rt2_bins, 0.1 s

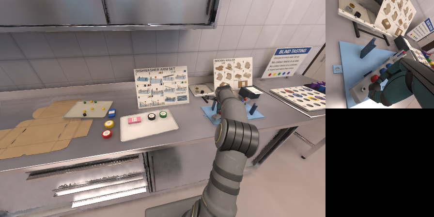R 529 -324 95, 0 0 -100, 60 -80 0, 7, tips 13 26 104, 13 53 105, 6 37 53. Base. Camera 25 141 566, 78 -16 -61, -20 -98 0

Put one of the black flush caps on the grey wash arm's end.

0 130 129 122 128 128 128 255 128 128 128 128 128 128 128 128 128 128 128 128
